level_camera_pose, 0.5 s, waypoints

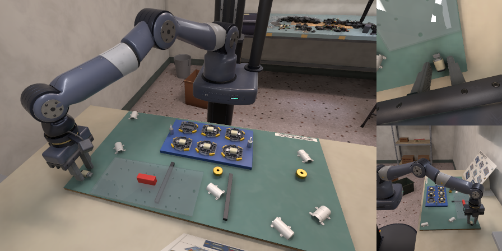R -303 445 353, 1 100 -1, -24 0 -97, 32. Base. Camera 476, -2 63 77, 100 3 0
R424611338501600499476500403032 B500500500

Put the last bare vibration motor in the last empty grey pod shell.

R424612338500600499476499403001
